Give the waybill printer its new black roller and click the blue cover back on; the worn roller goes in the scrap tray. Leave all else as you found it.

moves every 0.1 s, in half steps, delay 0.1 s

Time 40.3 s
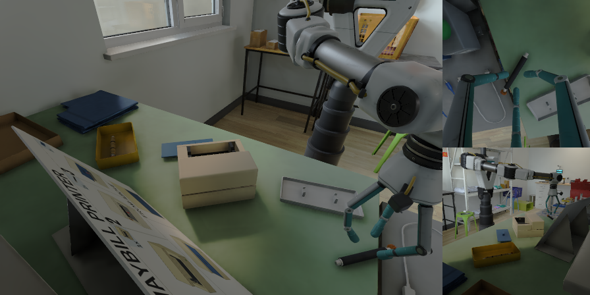C536 R576600311500600497478503597039t500474699i522513700m477513700e549519398

R501498502
R504502503
R505528502
R507558501
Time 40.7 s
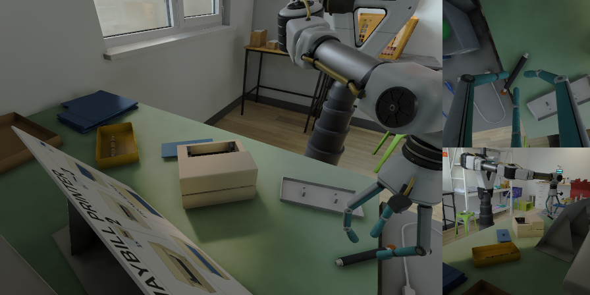C536 R576600311501600497477503597039t500474699i522513700m477513700e549519398

R507566501
R507554496
R504532498
hold
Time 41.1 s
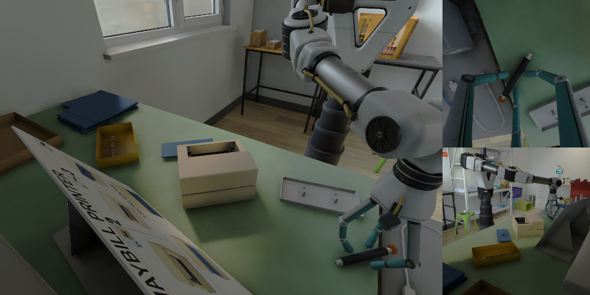C536 R577610310501600498478502597039t500474699i522513700m477513700e552523398

hold
hold
hold
Rt500512501i495497500m505497500
hold
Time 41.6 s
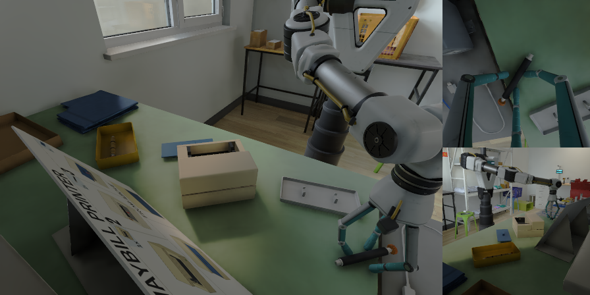C536 R577612310500600498478502597038t500475699i522513700m478513700e554524398

Rt500512500
Rt500508499m502499500
Rt500511498i498498500m503498500
Rt500513497i497497499m504496499
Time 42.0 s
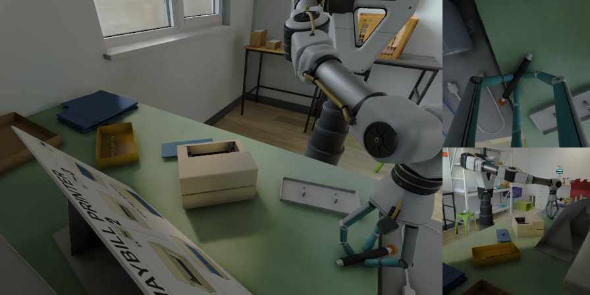C536 R577612310501600497478503597025t500486700i518512700m482512700e553524398

Rt500514496i496495499m504493498
Rt500514495i495492498m505491497
Rt500514494i495489497m505488496
Rt500512493i494486496m506485495
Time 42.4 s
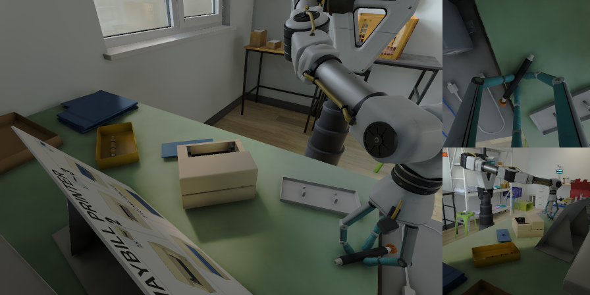C536 R577611310500600498478503597024t500489700i518513700m482513700e553524398

hold
hold
hold
hold
R501466502
